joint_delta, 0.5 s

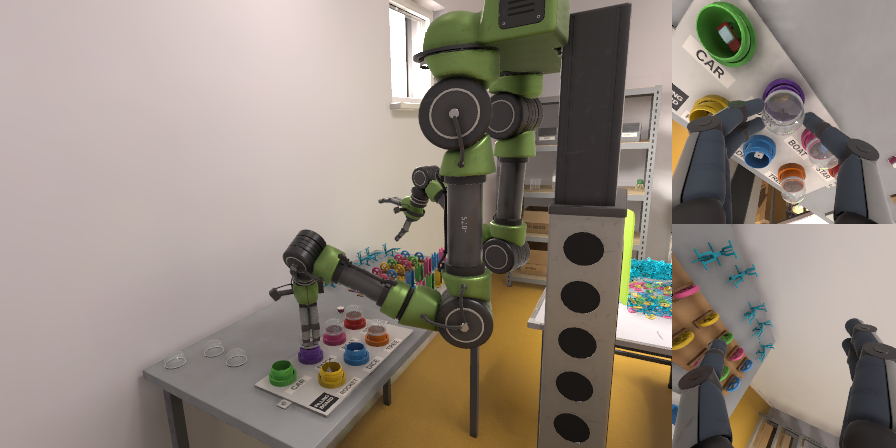R joints 17 -5 138 0 -109 0, 516 -355 224, 86 -27 -43, 42 -12 90, 126, tips 0 -75 146, 12 74 147, -12 74 147. L joints 17 -8 124 35 -94 127, 425 261 72, 0 0 -100, 71 -71 0, 40, tips 0 29 145, 12 -29 147, -12 -28 146. Torso joints 593. Base. Camera -166 953 532, 57 -80 -21, -82 -57 -6

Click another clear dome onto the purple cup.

Ri500500500m500500500 L498494484498519490485t500486496i500514496m500512497 B500500500
